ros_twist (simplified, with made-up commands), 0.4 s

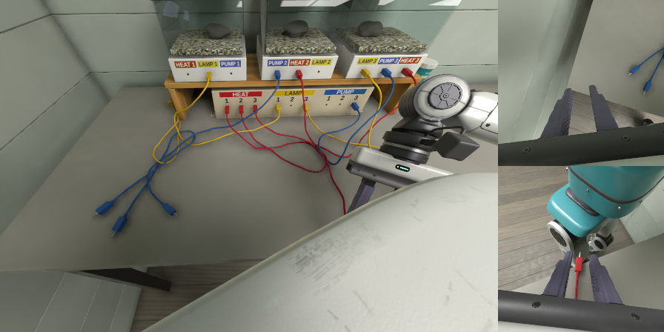R 136 -263 67, -38 50 -78, 80 60 0, 31. L 415 379 215, 38 0 -93, 0 -100 0, 30. Base. Head -27 51. Camera 138 -34 416, 56 -29 -78, -45 -89 0

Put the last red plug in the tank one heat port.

right_twist: {linear: {x: -0.001, y: 0.003, z: -0.022}, angular: {x: 0.02, y: 0.00, z: 0.19}}
right_gripper: {position: 0.031}
left_twist: {linear: {x: 0.000, y: 0.000, z: 0.000}, angular: {x: 0.00, y: 0.00, z: 0.00}}
left_gripper: {position: 0.030}
cmd_vel: {linear: {x: 0.000, y: 0.000}, angular: {z: 0.000}}
head: {pan: 0.00, tilt: 0.00}
